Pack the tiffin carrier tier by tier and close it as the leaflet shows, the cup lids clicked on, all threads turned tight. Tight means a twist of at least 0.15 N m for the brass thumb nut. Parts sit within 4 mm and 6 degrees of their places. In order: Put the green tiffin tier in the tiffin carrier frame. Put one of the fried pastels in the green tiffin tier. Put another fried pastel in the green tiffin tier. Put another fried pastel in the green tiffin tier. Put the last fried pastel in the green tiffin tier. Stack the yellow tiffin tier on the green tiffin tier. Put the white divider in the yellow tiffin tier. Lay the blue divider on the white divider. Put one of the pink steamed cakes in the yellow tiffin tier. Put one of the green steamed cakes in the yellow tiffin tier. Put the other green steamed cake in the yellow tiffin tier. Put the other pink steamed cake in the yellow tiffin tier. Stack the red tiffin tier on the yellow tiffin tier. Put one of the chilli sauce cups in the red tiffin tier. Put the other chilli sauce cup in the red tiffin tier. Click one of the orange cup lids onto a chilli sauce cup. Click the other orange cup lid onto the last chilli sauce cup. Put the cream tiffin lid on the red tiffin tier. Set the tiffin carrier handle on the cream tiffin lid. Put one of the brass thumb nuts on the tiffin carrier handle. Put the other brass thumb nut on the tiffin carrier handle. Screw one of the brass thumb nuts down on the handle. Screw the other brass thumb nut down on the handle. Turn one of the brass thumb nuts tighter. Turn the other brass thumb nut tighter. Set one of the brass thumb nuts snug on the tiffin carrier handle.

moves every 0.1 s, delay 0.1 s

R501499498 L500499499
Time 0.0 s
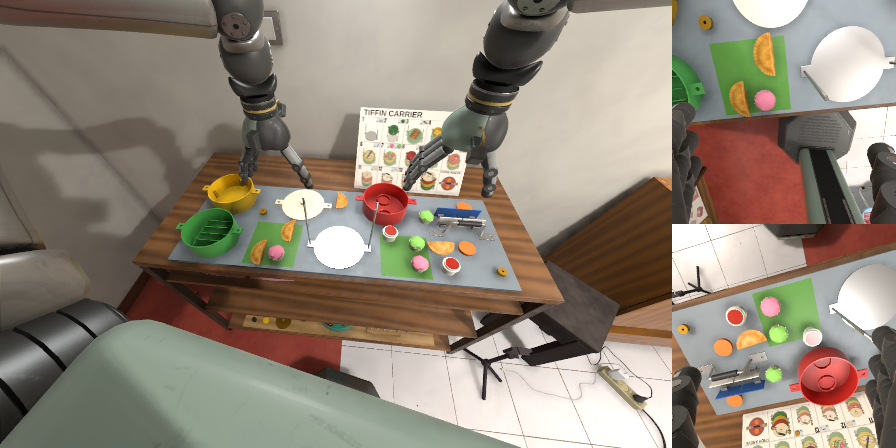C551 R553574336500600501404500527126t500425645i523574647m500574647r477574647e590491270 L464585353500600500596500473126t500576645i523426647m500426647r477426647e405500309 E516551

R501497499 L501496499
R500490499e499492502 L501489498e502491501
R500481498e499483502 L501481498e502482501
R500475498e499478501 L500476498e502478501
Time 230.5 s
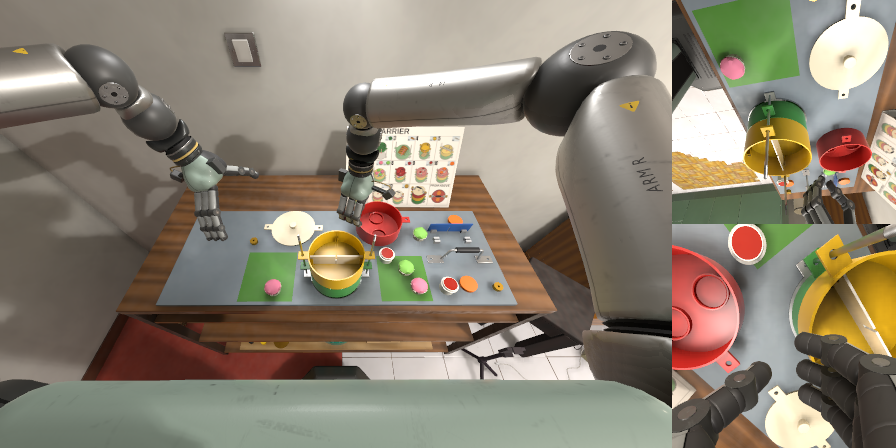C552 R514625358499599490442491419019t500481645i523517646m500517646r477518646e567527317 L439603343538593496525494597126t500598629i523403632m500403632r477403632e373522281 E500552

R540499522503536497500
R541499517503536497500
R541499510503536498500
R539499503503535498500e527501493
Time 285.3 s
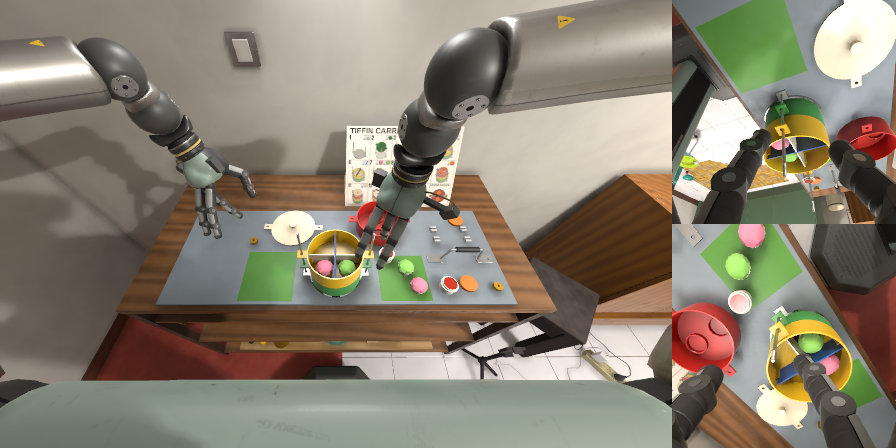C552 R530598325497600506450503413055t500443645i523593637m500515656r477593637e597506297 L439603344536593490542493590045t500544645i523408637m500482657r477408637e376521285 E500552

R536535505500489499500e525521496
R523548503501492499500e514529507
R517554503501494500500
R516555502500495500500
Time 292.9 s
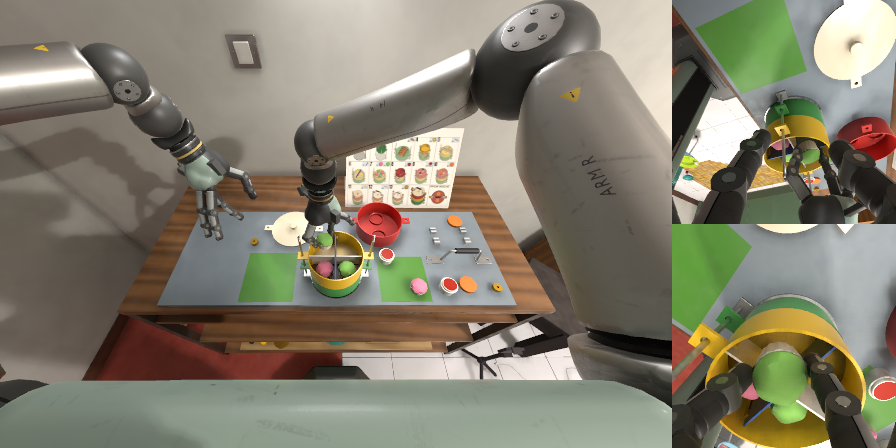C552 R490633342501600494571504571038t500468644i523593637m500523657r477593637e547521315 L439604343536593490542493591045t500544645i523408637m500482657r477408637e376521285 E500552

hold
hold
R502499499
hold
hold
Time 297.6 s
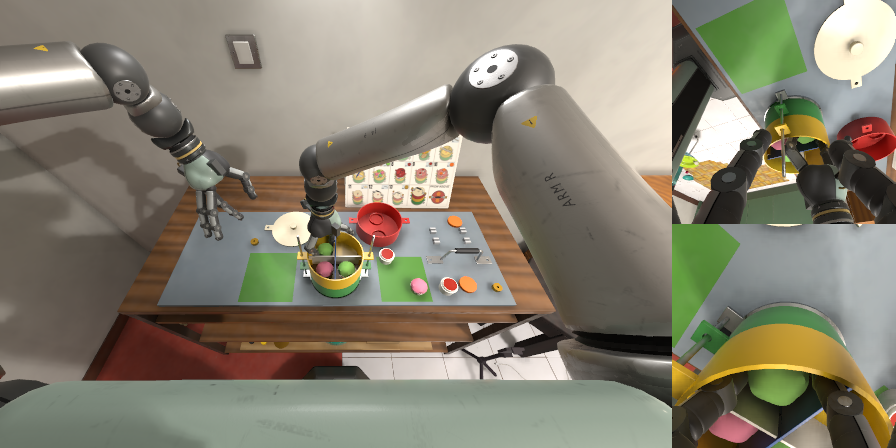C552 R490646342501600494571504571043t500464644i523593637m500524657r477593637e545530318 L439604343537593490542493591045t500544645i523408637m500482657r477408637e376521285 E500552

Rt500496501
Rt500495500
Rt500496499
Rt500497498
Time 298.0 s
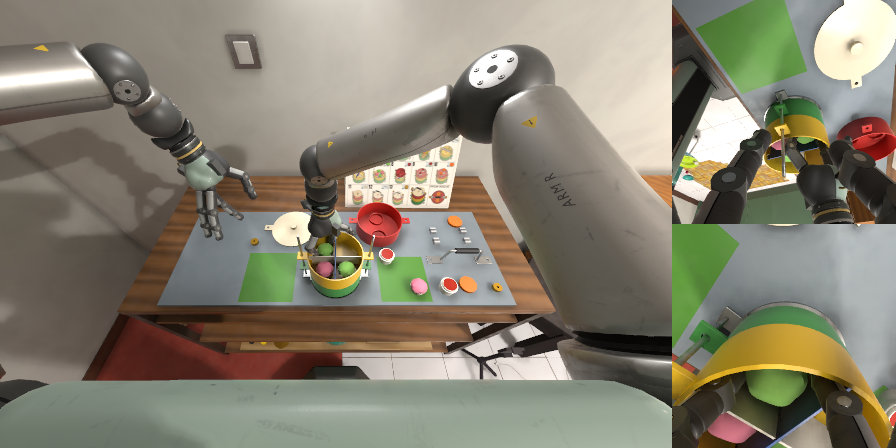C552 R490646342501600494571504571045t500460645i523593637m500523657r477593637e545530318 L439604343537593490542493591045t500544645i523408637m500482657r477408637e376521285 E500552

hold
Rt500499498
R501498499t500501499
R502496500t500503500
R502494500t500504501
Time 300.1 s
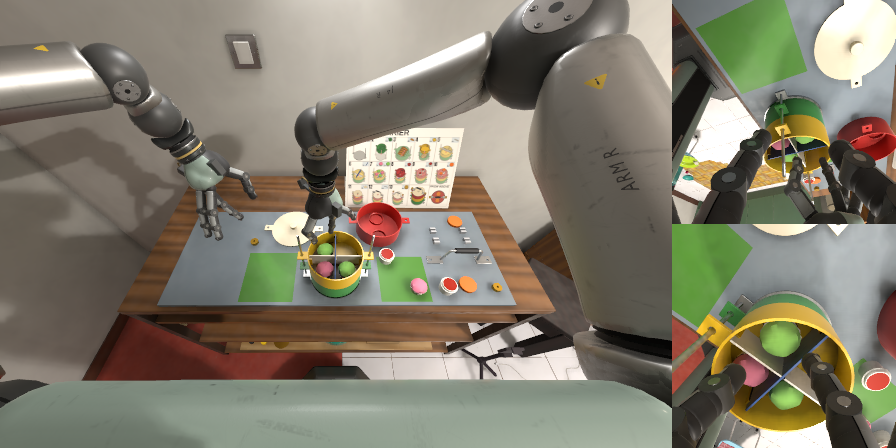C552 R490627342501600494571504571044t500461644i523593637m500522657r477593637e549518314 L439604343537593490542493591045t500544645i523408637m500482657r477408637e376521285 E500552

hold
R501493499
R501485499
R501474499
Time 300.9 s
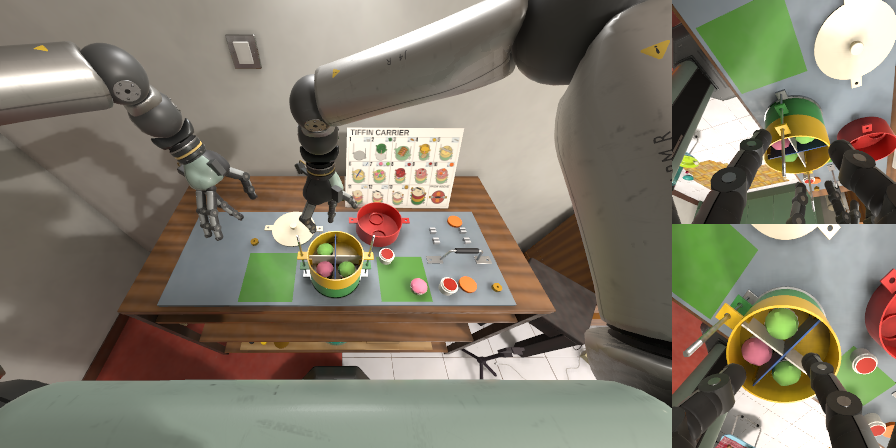C552 R490613342501600494571504571044t500461644i523593637m500522657r477593637e550511311 L439604343537593490542493590045t500544645i523408637m500482657r477408637e376521285 E500552

hold
hold
hold
Rt500510503i500481511m500490499r500481511
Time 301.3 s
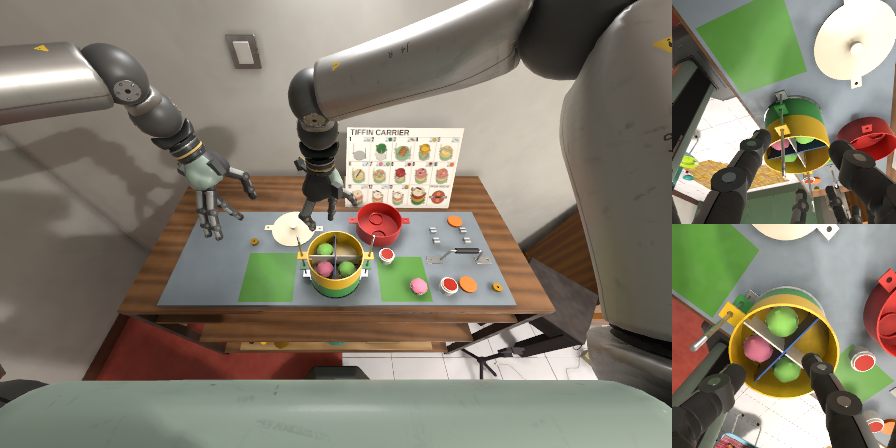C552 R490612342501600494571504571044t500461644i523593637m500522657r477593637e551509310 L439604343537593490542493591045t500544645i523408637m500482657r477408637e376521285 E500552

Rt500533505i500439521r500439521
Rt500555498i500424517m500489498r500424518
Rt500568484m500493499
Ri500467500
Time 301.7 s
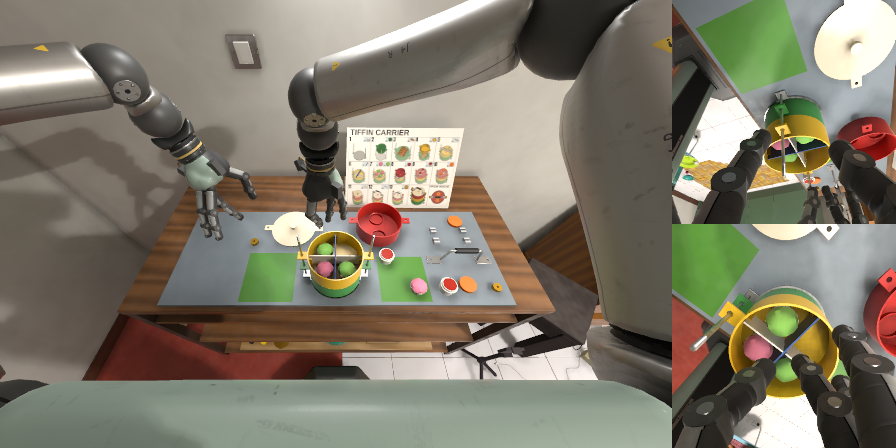C552 R490612342501600494571504571000t500494649i523535657m500512656r477536658e551509310 L439604343536593490542493590045t500544645i523408637m500482657r477408637e376521285 E500552

Rt500534484m500496499
Rt500526483i500492499m500491499r500491498
Rt500521485i500493499m500490499
Ri500495499m500490499
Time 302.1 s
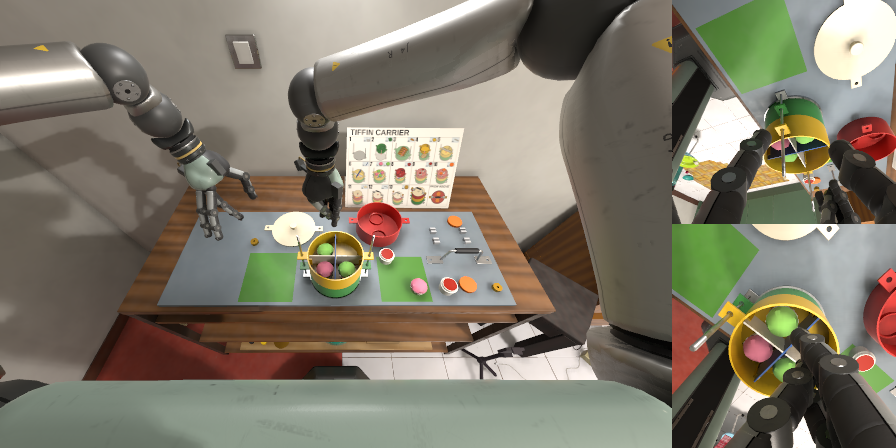C552 R490612342501600494571504571000t500519644i523513656m500530658r477512656e550509310 L439604343537593490542493591045t500544645i523408637m500482657r477408637e376521285 E500552

Rt500500498i500502500m500485499r500502500
Rt500497500i500502500m500483499
Rt500496501
Rt500495501i500503500r500503500
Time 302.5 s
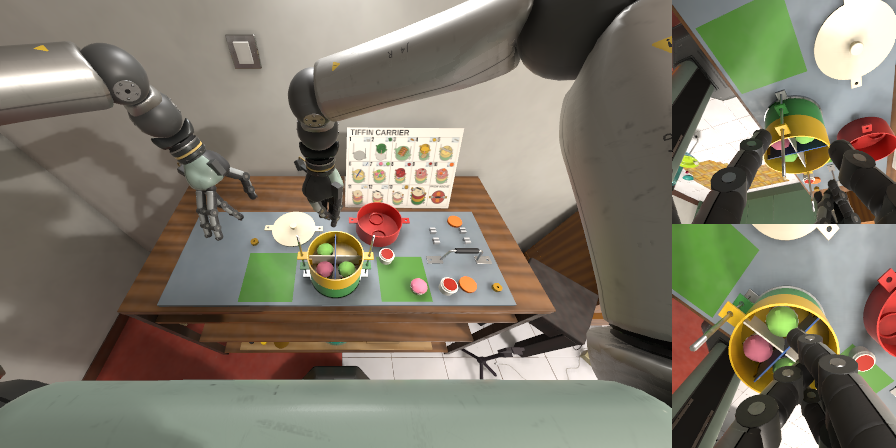C552 R490612342501600494571504571000t500514645i523512656m500527658r477512656e550509310 L439604343537593490542493591045t500544645i523408637m500482657r477408637e376521285 E500552

Rt500496502i500506501m500489499r500506501
Rt500496502i500506501m500490499r500506501
Rt500496501i500506501r500506501
Rt500496501i500506501r500506501
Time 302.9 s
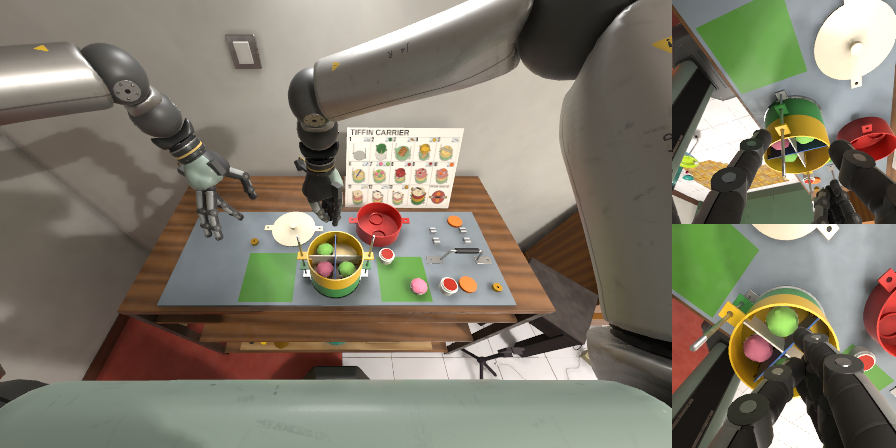C552 R490612342501600494571504571000t500508648i523517656m500521658r477517656e550509310 L439604343537593490542493591045t500544645i523408637m500482657r477408637e376521285 E500552

Rt500496501i500506501r500506501
Rt500496501i500505501r500506501
Rt500496501
Rt500496501i500503500
Rt500496501i500503500r500503500
Rt500496501
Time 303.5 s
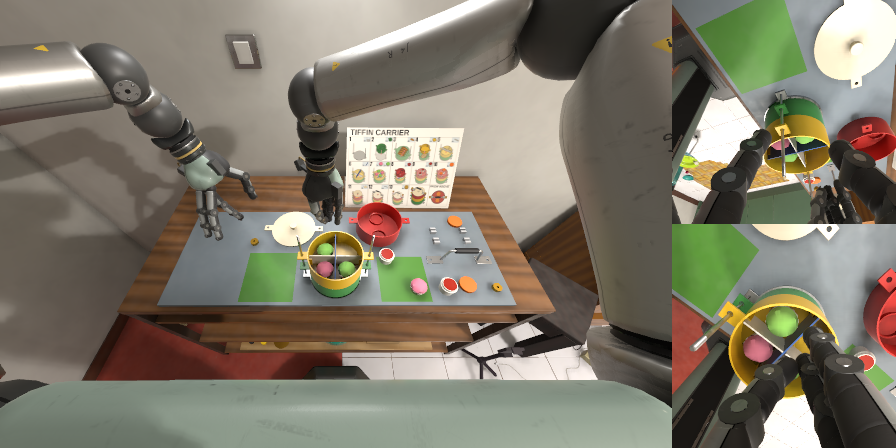C552 R490612342501600494571504571000t500501650i523525658m500517657r477525658e550509310 L439604343537593490542493591045t500544645i523408637m500482657r477408637e376521285 E500552

R503498498500503500500t500496501
R506498497500508499500t500496501i500503500r500503500
R511497496500516499500t500496501
R514496494501524499500t500496501r500502500
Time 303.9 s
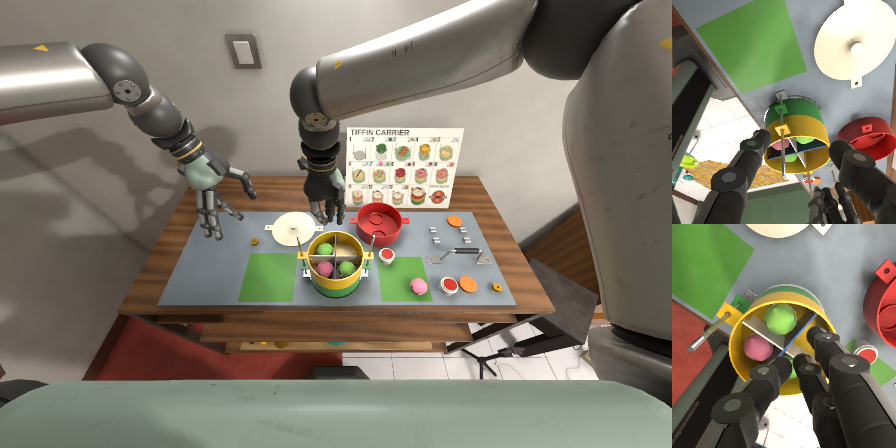C552 R492612342501600494577503564000t500497651i523528658m500515657r477528658e552509311 L439604343537593490542493591045t500544645i523408637m500482657r477408637e376521285 E500552

R518495493501530498500t500496501i500502500r500502500
R521494493500534497500t500496501i500502500r500502500
R521494493500536497500t500496501i500502500r500502500
R521494493500536497500t500496501i500502500r500502500
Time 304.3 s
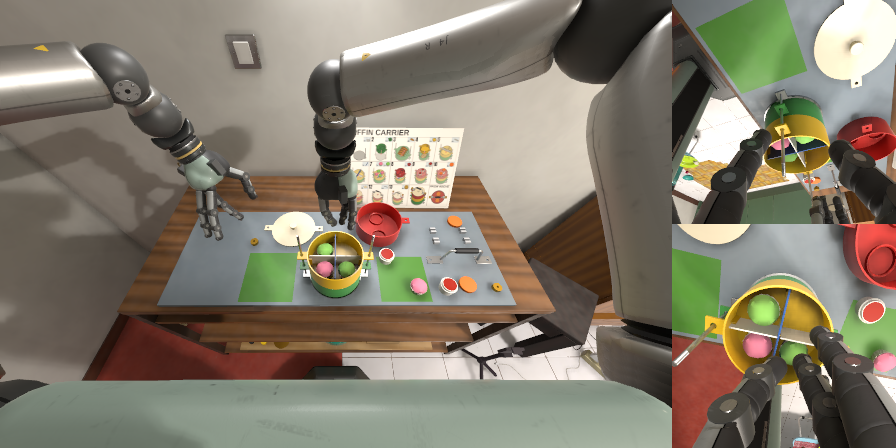C552 R499610340501600494597500523005t500493652i523530658m500515657r477530658e560510311 L439604343537593490542493590045t500544645i523408637m500482657r477408637e376521285 E500552

R520494494500536498500t500496501i500502500r500502500
R521495497501536498500t500496501i500502500r500502500
R521496501500536497500t500496500i500502500r500502500
R521496505500536497500t500496500i500502500r500502500e511498497
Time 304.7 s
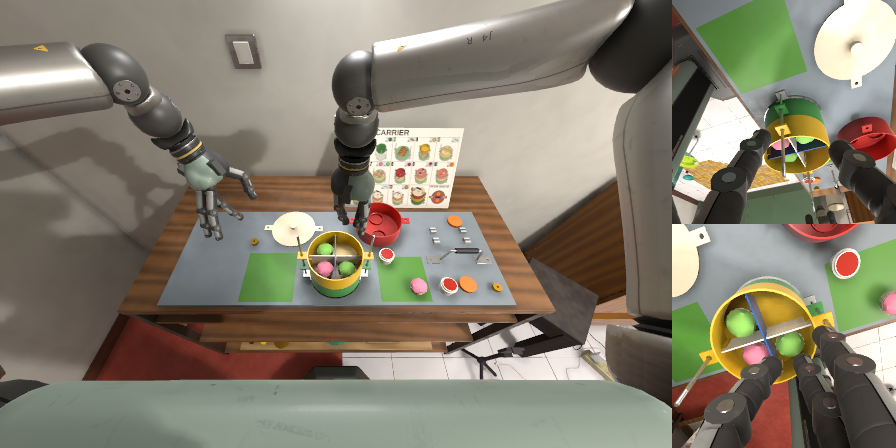C552 R508608338501600494595497469009t500489653i523532658m500515657r477532658e571512311 L439604343537593490542493591045t500544645i523408637m500482657r477408637e376521285 E500552

R521497510500536497500t500496500i500502500r500502500e508493495
R521498513501536497500t500496500i500502500r500502500e508498497
R520499516501536498500t500496500i500502500r500502500
R521499518500536498500t500496500i500502500r500502500e506503500
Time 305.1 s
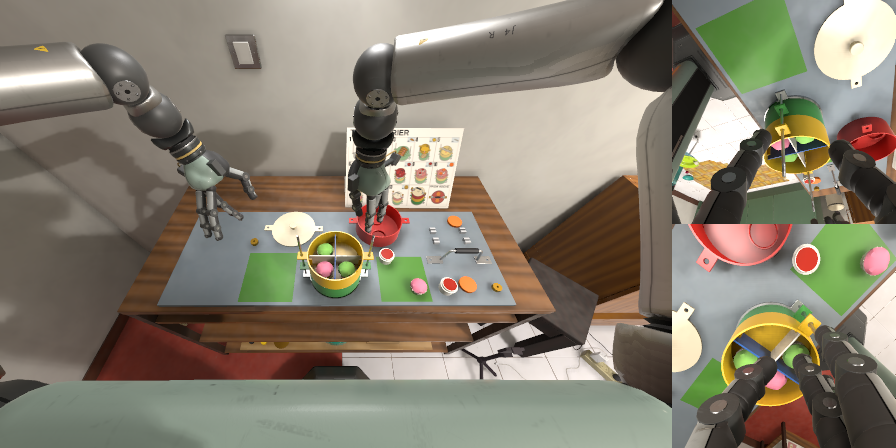C552 R517607344502600494565495424013t500485653i523534658m500515657r477534658e576512310 L439604343537593490542493591045t500544645i523408637m500482657r477408637e376521285 E500552

R522499516500536497500t500496500i500502500r500502500e503499499
R521499513501536497500t500496500i500502500r500502500e504502500
R521499509501536497500t500496500i500502500r500502500e510506500
R521499506501536498500t500496500i500502500r500502500e510502498
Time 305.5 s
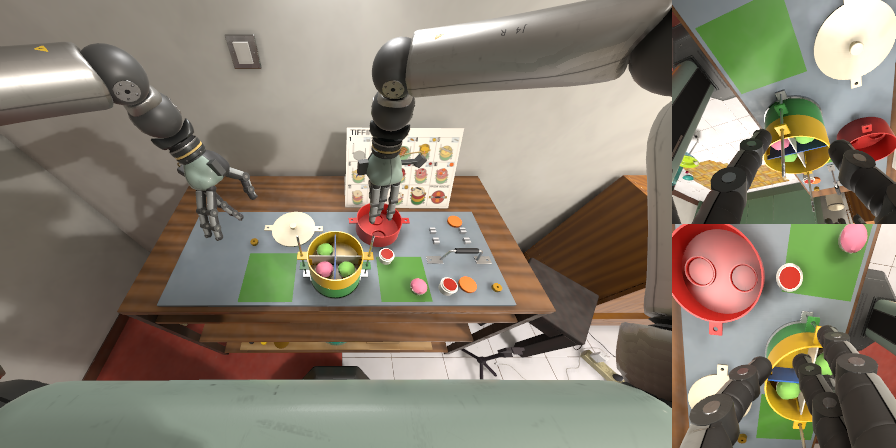C552 R525607350502600494516494401017t500480653i523536658m500515657r477536658e579512309 L439604343537593490542493591045t500544645i523408637m500482657r477408637e376521285 E500552

R520500501501536498500t500496500i500502500r500502500e510498496
R521500497501535497500t500498499i500502500r500502500e513501496
R521499493501536497500t500498499i500502500r500502500e516503495
R521499490500536498500t500498499i500502500r500502500e516498492
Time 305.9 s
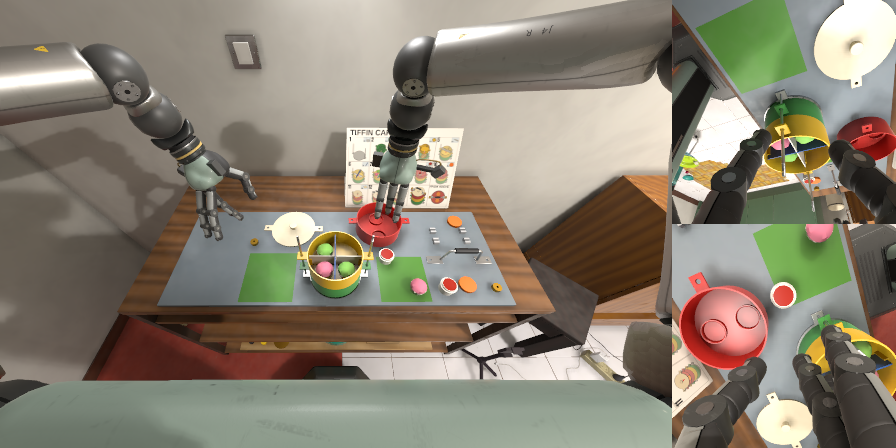C552 R534607351502600494463495407021t500476653i523539658m500515657r477539658e585513307 L439604343537593490542493590045t500544645i523408637m500482657r477408637e376521285 E500552

R521499486500536498500t500498499i500502500r500502500e518498491
R521499482500537497500t500498499i500502500r500502500e521502491
R520499477501536497500t500498499i500502500r500502500e524504489
R521499472501536498500t500496499i500502500r500502500e523497484
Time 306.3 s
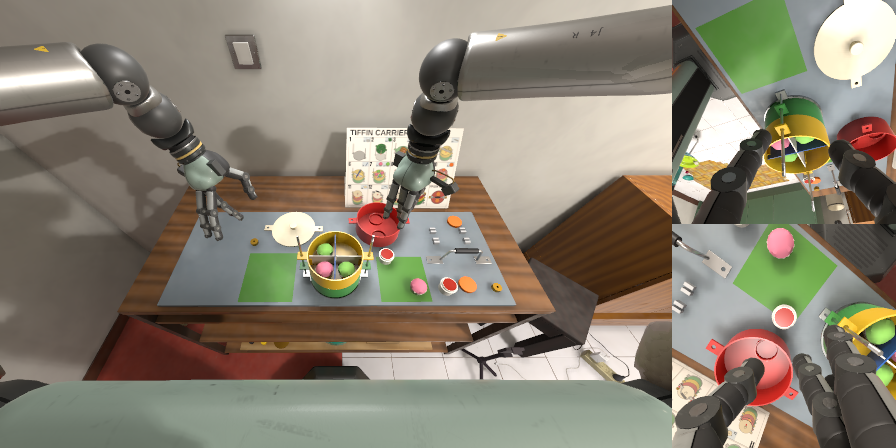C552 R543607345502600494420498440023t500475652i523541657m500515657r477541657e594513303 L439604343537593490542493590045t500544645i523408637m500482657r477408637e376521285 E500552

R521500468500536498500t500495500i500502500r500502500e524497482
R521502465500536498500t500494500i500502500r500502500e526504482
R520509463500537498500t500494500i500502500r500502500e527511484
R519519465500535498500t500494500i500502500r500502500
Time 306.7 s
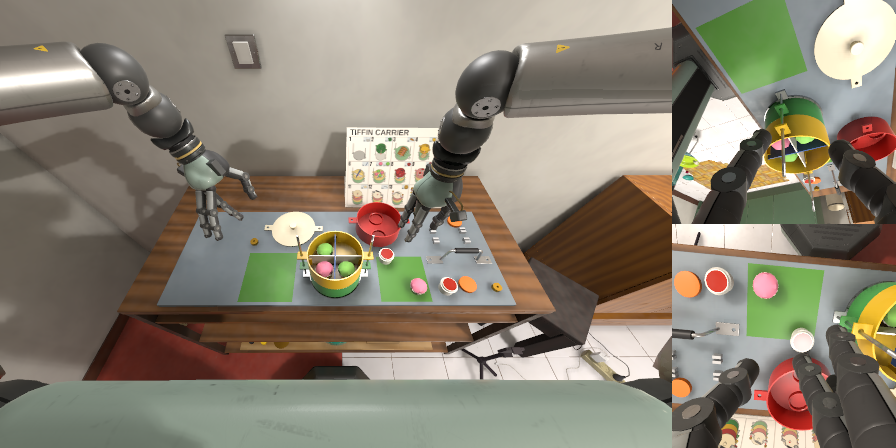C552 R552607332502600495401501490028t500470651i523543657m500515657r477543657e606512295 L439604343537593490542493591045t500544645i523408637m500482657r477408637e376521285 E500552

R515536473500527498500t500494500i500502500r500502500
R509552483500517499500t500494500i500502500r500502500
R504560492500508499500t500494499i500502500r500502500
R501561497t500495499i500502500r500502500
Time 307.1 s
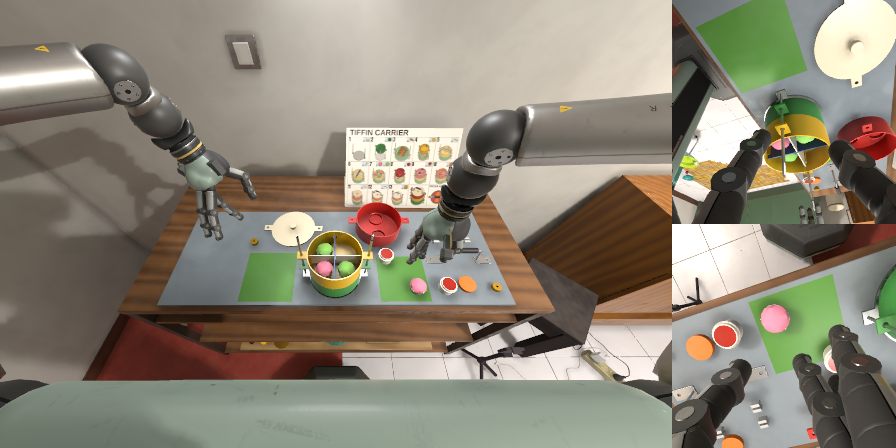C552 R557626322502600494403503525034t500463651i523545657m500515657r477545657e615522293 L439604344536593490542493591045t500544645i523408637m500482657r477408637e376521285 E500552

R499553499500500500500t500495499i500502500r500502500
R500546498t500494499i500502500r500502500
R500532498t500493499i500502500r500502500e499525507
R500518498t500493499i500502500r500502500e501521503
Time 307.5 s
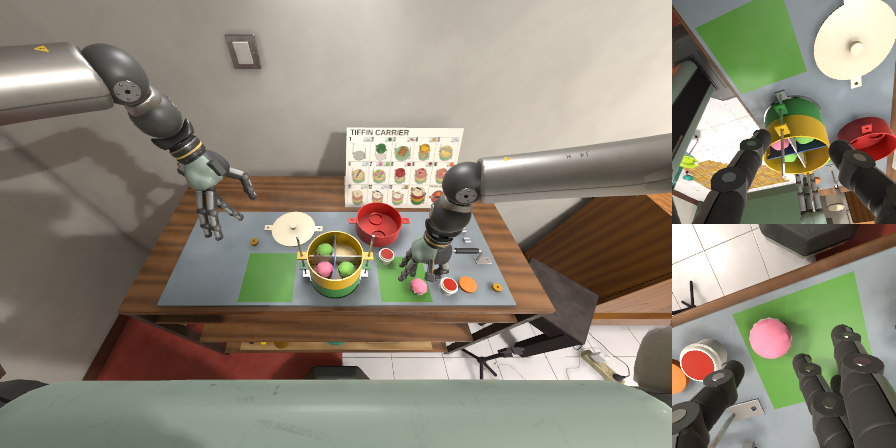C552 R557648321503600494403504525040t500458650i523547657m500515657r477547657e613536300 L439604343536593490542493591045t500544645i523408637m500482657r477408637e376521285 E500552

R500508499t500493499i500502500r500502500
Rt500493499i500502500r500502500
Rt500493499i500502500r500502500
Rt500494499i500502500r500502500
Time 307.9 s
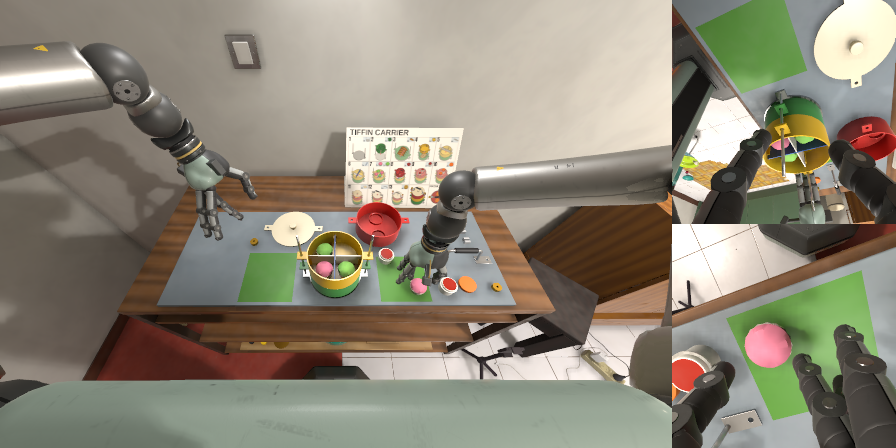C552 R557652322502600494403504525047t500450649i523549656m500515657r477549656e613542301 L439604343536593490542493591045t500544645i523408637m500482657r477408637e376521285 E500552

Rt500494498i500502500r500502499
Rt500494498i500502499r500502499
R500499499t500494498i500502499
R499499499t500494498
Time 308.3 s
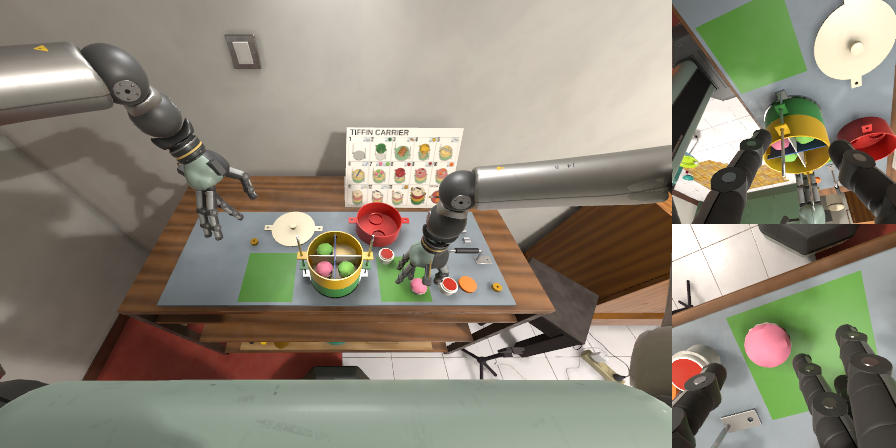C552 R557652322502600494403504525054t500444647i523550656m500515657r477550656e613542301 L439604343536593490542493591045t500544645i523408637m500482657r477408637e376521285 E500552

Rt500493498r500504499
Ri500504499r500504499
Ri500504499r500504499
Ri500504499r500504499
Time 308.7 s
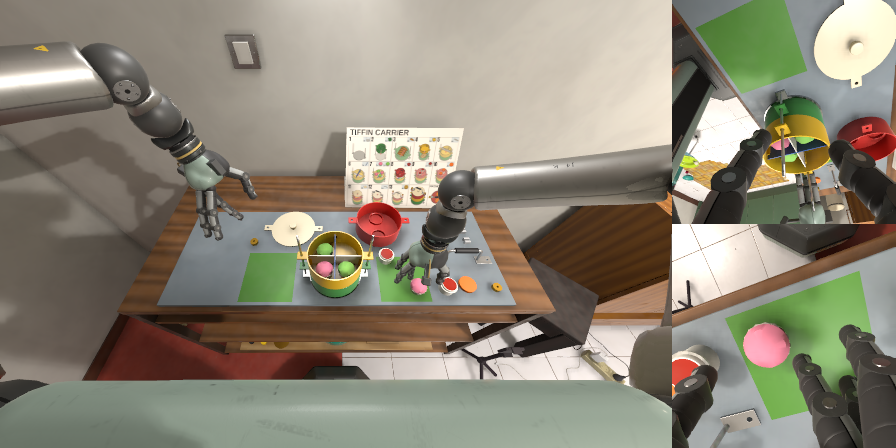C552 R557652322502600494403504525060t500437645i523553655m500515657r477554655e613542301 L439604343536593490542493591045t500544645i523408637m500482657r477408637e376521285 E500552

Rt500502500i500516495r500516495
Ri500516495r500516494
Ri500516494r500516494
Ri500515493r500515493
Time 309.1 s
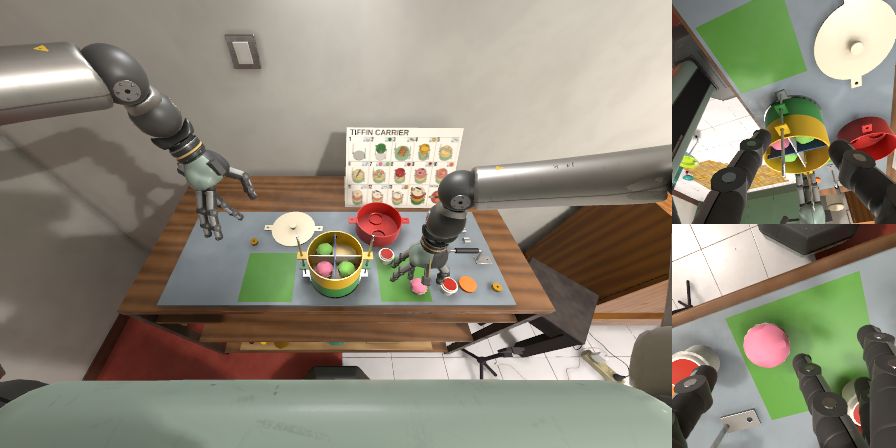C552 R557652322502600494403504525059t500438645i523567651m500515657r477568650e613542301 L439604343536593490542493590045t500544645i523408637m500482657r477408637e376521285 E500552

Ri500514493r500517492
Ri500516492r500515491
Ri500515491r500513492
Ri500508494r500508494
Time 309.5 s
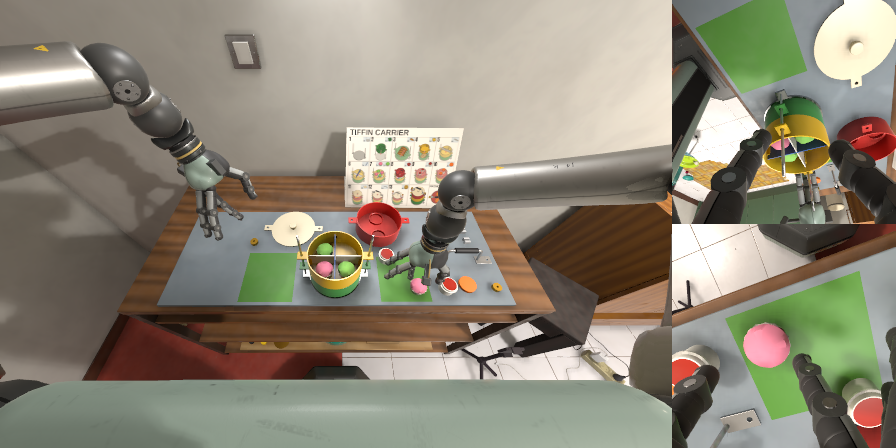C552 R557652322502600494403504525058t500439645i523585642m500515657r477586642e613542301 L439604343536593490542493591045t500544645i523408637m500482657r477408637e376521285 E500552

Ri500506496
hold
hold
hold
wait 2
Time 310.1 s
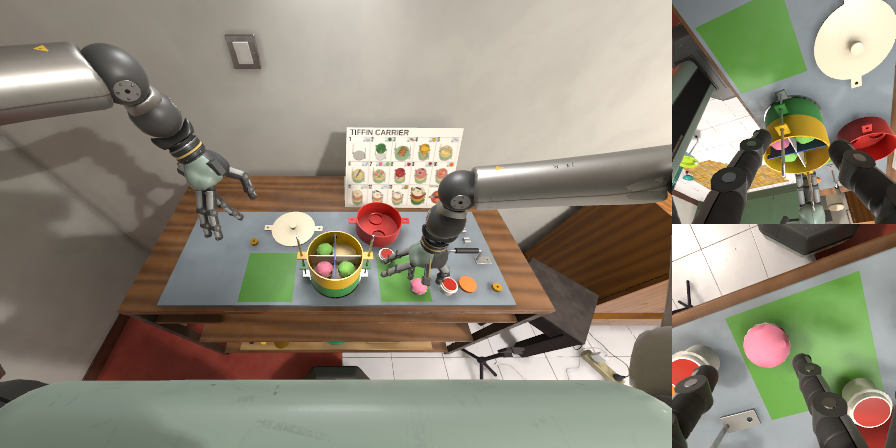C552 R557652322502600494403504525059t500439645i523593637m500515657r477592637e613542301 L439604343536593490542493591045t500544645i523408637m500482657r477408637e376521285 E500552

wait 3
R502506499t500497500i500502498
R503513500
R503520500500501501500
R502524500i500499500e499521502
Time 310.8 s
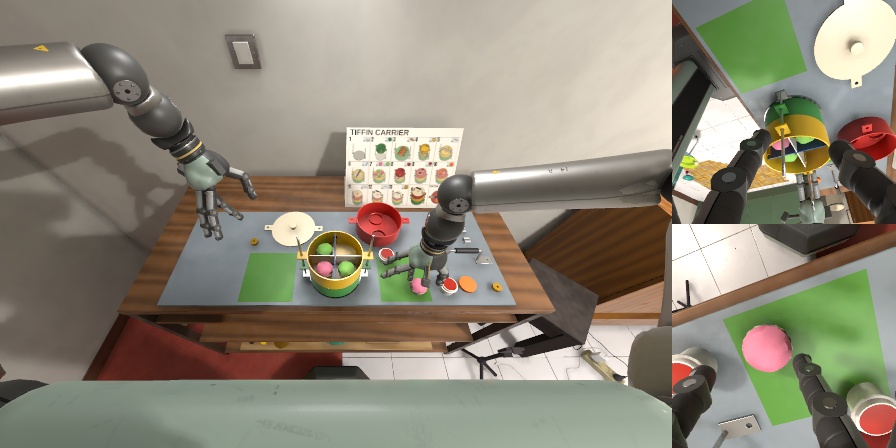C552 R558656322502600494403504525061t500436645i523594636m500515657r477592637e613544301 L439604343536593490542493591045t500544645i523408637m500482657r477408637e376521285 E500552

R501521499i500498501e498520502
R500515499e499516502
hold
R500501499
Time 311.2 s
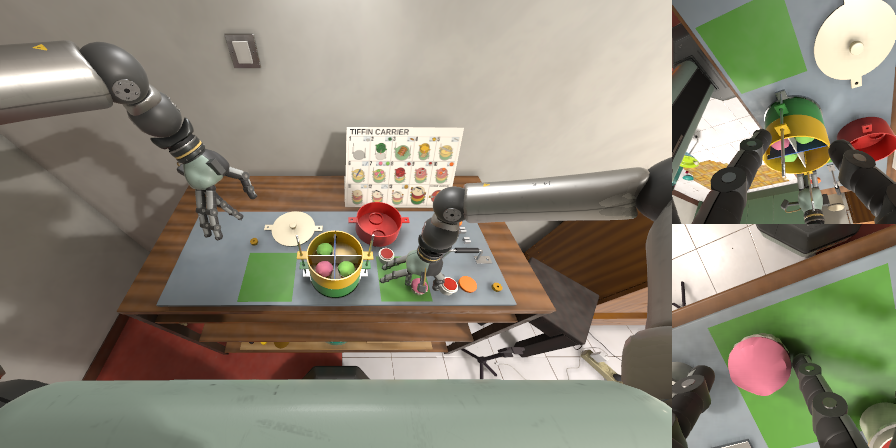C552 R558664322502600494403503526062t500436645i523593636m500515657r477592637e613551301 L439604343536593490542493591045t500544645i523408637m500482657r477408637e376521285 E500552

hold
hold
Rt500506501
Rt500510502
Rt500510502
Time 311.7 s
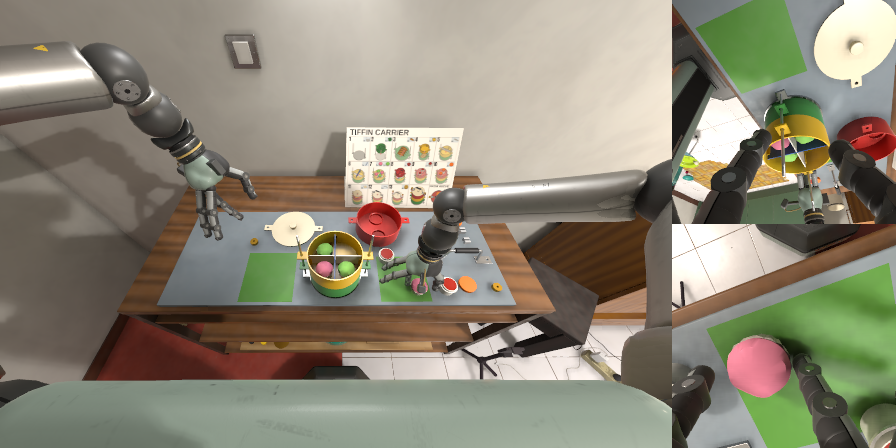C552 R558664322502600494403503526061t500436645i523593636m500515657r477592637e613552301 L439604343536593490542493591045t500544645i523408637m500482657r477408637e376521285 E500552

Rt500510501
Rt500510501
Rt500510501
Rt500509500
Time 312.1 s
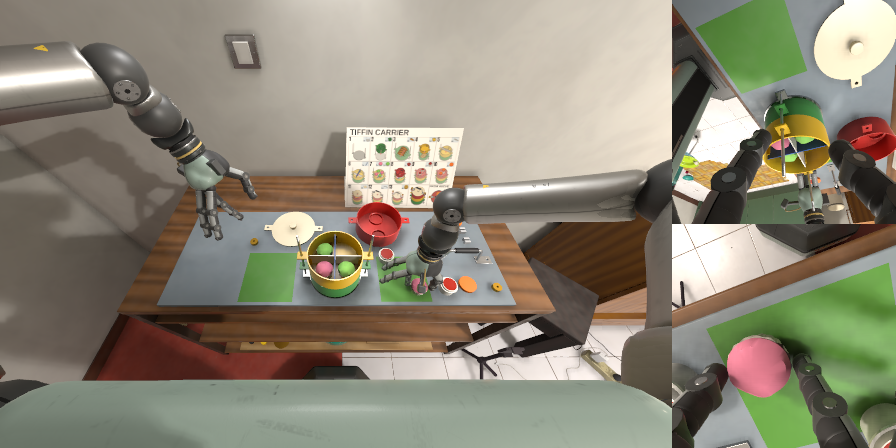C552 R558664322502600494403503526050t500448647i523593636m500515657r477592637e613552301 L439604343536593490542493591045t500544645i523408637m500482657r477408637e376521285 E500552

hold
Rt500507500
Rt500509500
Rt500510499
